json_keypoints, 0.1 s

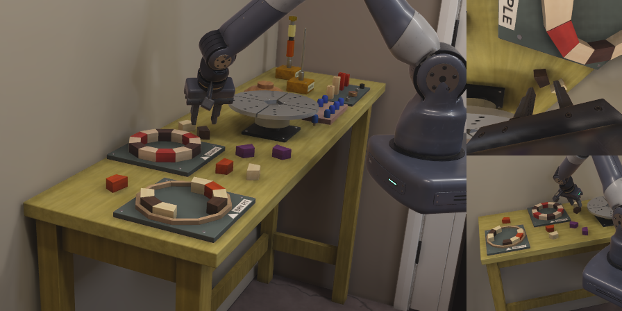R 510 -282 51, 2 -50 -87, 100 4 0, 40. Base. Camera 807 1270 552, -22 -91 -35, -98 22 5
{"arm": {"points": [508.1, -222.3, 155.5, 480.2, -283.2, 51.6, 539.9, -280.8, 51.3]}, "base": [0.0, 0.0, 0.000]}

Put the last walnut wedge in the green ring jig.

{"arm": {"points": [508.1, -224.4, 149.9, 480.4, -285.4, 46.0, 540.2, -282.9, 45.8]}, "base": [0.0, -0.1, 0.000]}
